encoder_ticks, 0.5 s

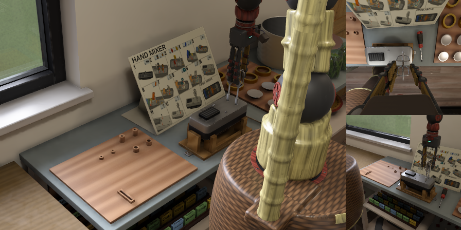R joints 44 19 34 87 0 40 -42, 447 -399 245, -1 0 -100, -3 -100 0, 43. Torso joints 377. Base. Camera -334 888 1038, 53 -64 -55, -75 -66 5
2546,2269,2440,3036,2045,2498,1571,43,377,0,0,2048

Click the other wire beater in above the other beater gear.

2549,2230,2423,3052,2045,2533,1569,43,377,0,0,2048
